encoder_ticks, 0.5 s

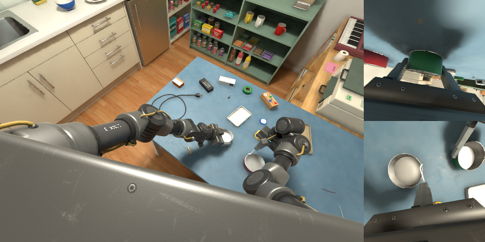R joints 21 -8 39 77 -49 -108 52, 467 -291 86, -13 21 -97, 59 80 9, 0. L joints 47 -7 -121 39 6 0 75, 518 -138 26, 35 -68 -64, 89 45 0, 78. Torso joints 945. Base. Camera 114 15 843, 48 12 -87, 24 -97 0
2283,1953,2493,2924,1490,820,2636,0,2578,1968,673,2497,2119,2044,2903,78,945,0,0,2048

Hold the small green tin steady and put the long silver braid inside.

2325,1913,2352,2799,1616,899,2781,0,2576,1966,672,2491,2119,2047,2903,72,945,0,0,2048
